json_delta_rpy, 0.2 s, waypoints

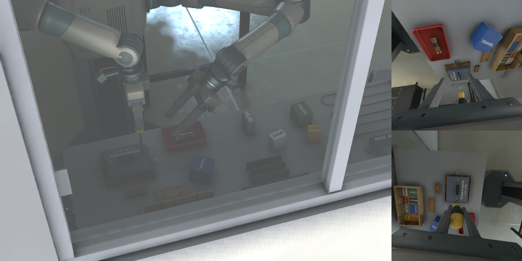R 560 15 181, 1 3 -100, -100 9 0, 29. L 554 118 136, 0 -67 -75, 100 0 0, 70. Base. Camera 1875 -185 1446, -68 19 -70, 28 96 -1

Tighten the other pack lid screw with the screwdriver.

{"right": {"position": {"x": -0.2, "y": -0.2, "z": 3.9}, "rotation": {"roll": -0.5, "pitch": 0.4, "yaw": 5.3}, "grip": 0.00}, "left": {"position": {"x": 0.4, "y": 0.1, "z": -0.3}}}
